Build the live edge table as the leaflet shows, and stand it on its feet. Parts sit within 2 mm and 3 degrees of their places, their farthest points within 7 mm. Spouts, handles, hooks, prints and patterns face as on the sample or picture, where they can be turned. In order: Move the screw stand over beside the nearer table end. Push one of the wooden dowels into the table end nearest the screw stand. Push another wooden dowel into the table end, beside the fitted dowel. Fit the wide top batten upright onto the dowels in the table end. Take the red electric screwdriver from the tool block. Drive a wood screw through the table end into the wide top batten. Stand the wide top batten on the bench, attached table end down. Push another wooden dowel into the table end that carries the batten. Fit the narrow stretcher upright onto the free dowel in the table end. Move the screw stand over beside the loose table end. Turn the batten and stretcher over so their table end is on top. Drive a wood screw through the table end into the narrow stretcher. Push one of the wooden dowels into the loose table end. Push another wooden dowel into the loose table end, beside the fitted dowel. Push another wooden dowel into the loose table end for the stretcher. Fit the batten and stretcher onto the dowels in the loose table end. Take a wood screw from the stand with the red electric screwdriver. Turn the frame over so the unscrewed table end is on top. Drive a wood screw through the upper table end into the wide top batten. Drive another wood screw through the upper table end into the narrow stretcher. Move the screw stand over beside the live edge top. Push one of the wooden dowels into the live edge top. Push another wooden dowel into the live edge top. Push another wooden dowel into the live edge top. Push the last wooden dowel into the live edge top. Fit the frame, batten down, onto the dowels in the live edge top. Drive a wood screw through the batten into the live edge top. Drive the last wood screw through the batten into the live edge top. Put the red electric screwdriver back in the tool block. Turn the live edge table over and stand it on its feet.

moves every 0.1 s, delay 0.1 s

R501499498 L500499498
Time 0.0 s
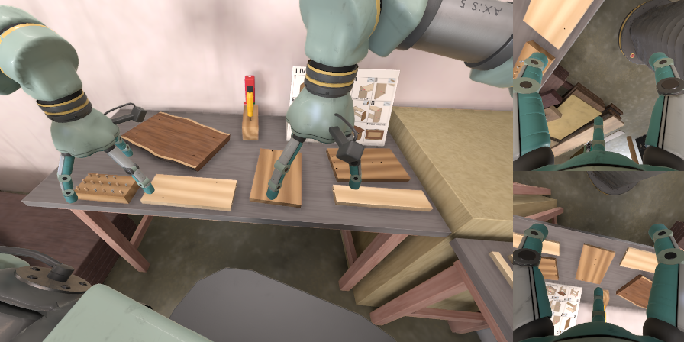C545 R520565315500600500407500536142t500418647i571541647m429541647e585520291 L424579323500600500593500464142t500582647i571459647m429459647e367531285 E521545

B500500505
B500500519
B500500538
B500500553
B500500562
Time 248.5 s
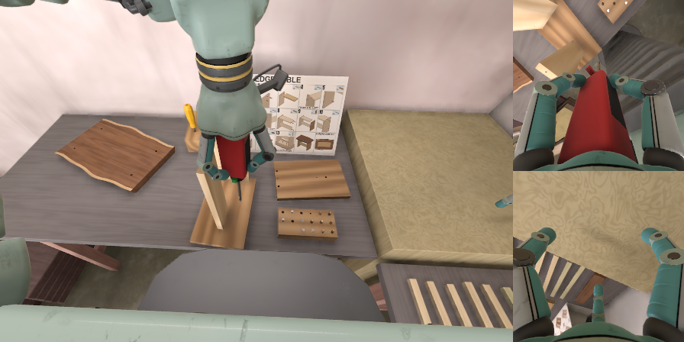C553 R677622314500600499600500496128t500428647i562536647m438536646e639546256 L494575308501600499593499463039t500525645i522484646m471488645e424511317 E502553

L532556513501508499500
L532557513501508499500
L532557513501508499500
L531555513500508499500
L528549512501507499500
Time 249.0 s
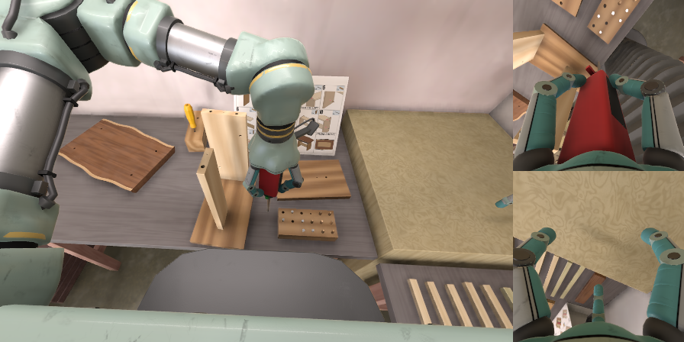C553 R677622314500600499600500496128t500428647i562536647m438536646e639546256 L510602314501600499587499451039t500525645i522484646m471488645e441528325 E502553

L523542510501506499500
L516530507501504499500
L510520504
L505509502t499468481i461522470m546524466
L501502500500501500500
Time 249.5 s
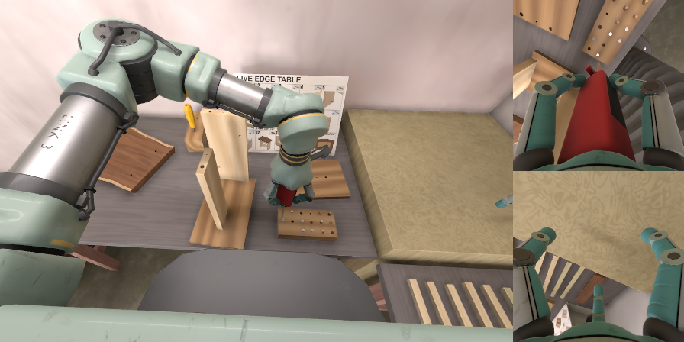C553 R677622314500600499600500496128t500428647i562536647m438536646e639546255 L517617318501600499584498446039t500525645i522484646m471488645e449538326 E502553

hold
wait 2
L499498499
hold
L498498499
L497498500
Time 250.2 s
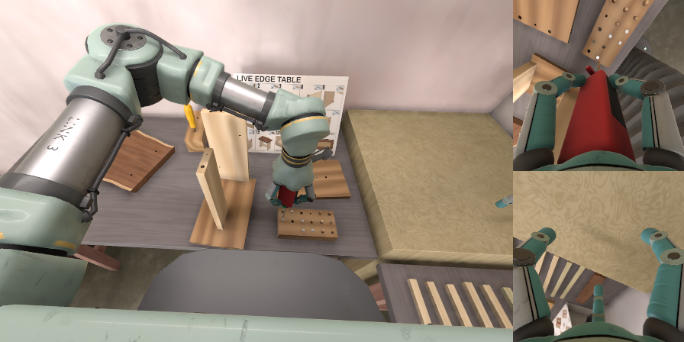C553 R677622314500600499600500496128t500428647i562536647m438536646e639546256 L518617318501600499584498446039t500525645i522484646m472488646e449538327 E502553

hold
L497498499
hold
Lt499468481
L499498499
L499499499
L500500499501500500500
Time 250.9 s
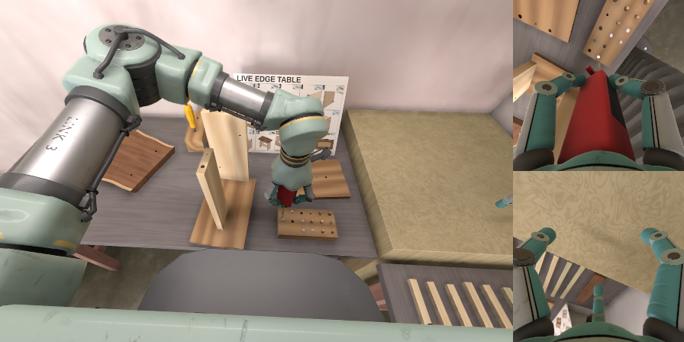C553 R677622314500600499600500496128t500428647i562536647m438536646e639546256 L517617318501600499584498446039t500525645i522484646m472488646e449538327 E502553

L501502499
L502505499502500500500
L502507499t499468481
L501507499t499468481
L500505499t499468481
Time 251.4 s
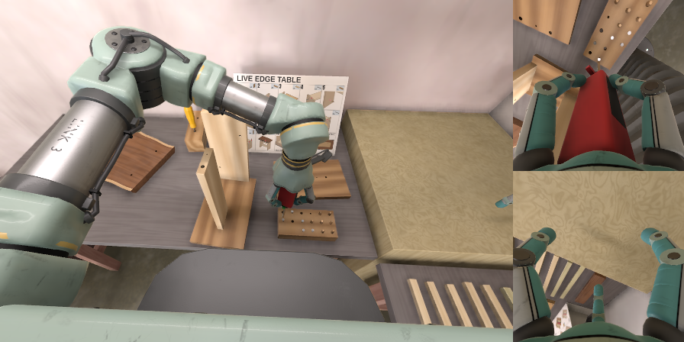C553 R677622314500600499600500496128t500428647i562536647m438536646e639546256 L518620318501600501584499446039t500525645i522484646m472488646e451540327 E502553

L499504498t499468481
L499503498t499468481
L498503498t499468481
L498502499
hold
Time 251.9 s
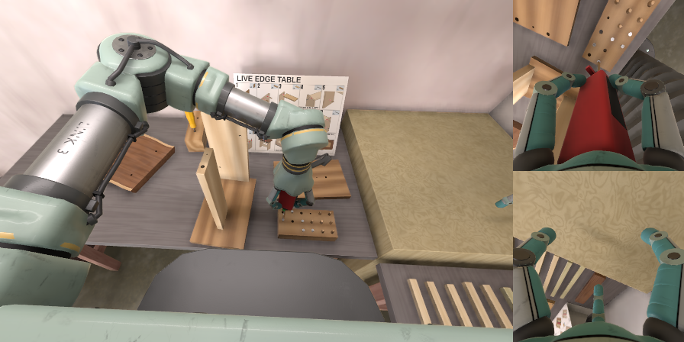C553 R677622314500600499600500496128t500428647i562536647m438536646e639546256 L518622318501600501584499446039t500525645i522484646m472488645e451541327 E502553

hold
hold
hold
R492498500500502502500t500498500i502500500m499501501 L499498499t499468481
R484498502500505504500t500496500i503501500m497502501 L499494498501500500500t499468481
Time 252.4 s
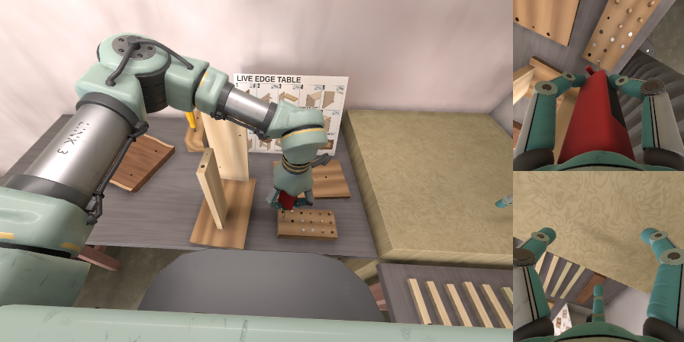C553 R677622314500600499600500496128t500428647i562536647m438536646e639546256 L518622319501600501584499446039t500525645i522484646m472488645e451541327 E502553

R471498506501508507500m497501500 L499490498t499468481
R459498508501512510500 L499485499t499468481
R447498511501516513500 L498482499t499468481
R438498514501518516500 L498480499t499468481
R433498515501519517500 L498476499t499468481
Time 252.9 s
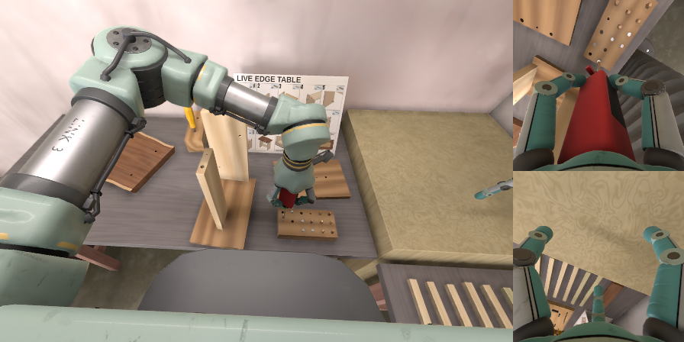C553 R660622318485599502597515479135t500424647i565537647m435537647e640547254 L518617318501600501584500446039t500525645i522484646m472488646e450537326 E502553

R432498516501520518500 L497473501t499468481
R432498516500520518500 L493468505499500500500t499468481
R432499516499520519500 L488463510t499468481
R432499516497519519500e498503509 L482458517t499468481
R432499516496518520500e497503512 L476455523t499468481
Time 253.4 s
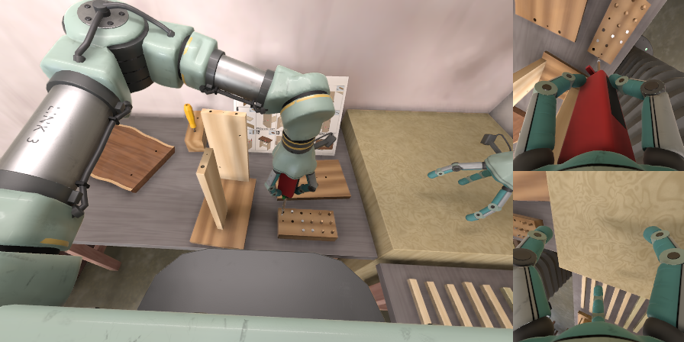C553 R628622327460591510577540451135t500424647i565537647m434537647e640549253 L516604321501600501584499446039t500525645i522484646m472488646e445527325 E502553

R432498516496518520500e497504515 L472453528t499468481
R432500516495517520500e496506515 L469453530t499468481
R432500515494517520500 L468454530t499468481
R433499516493516520500 L467454530t499468481
R433499516492515521500 L465458530t499468481
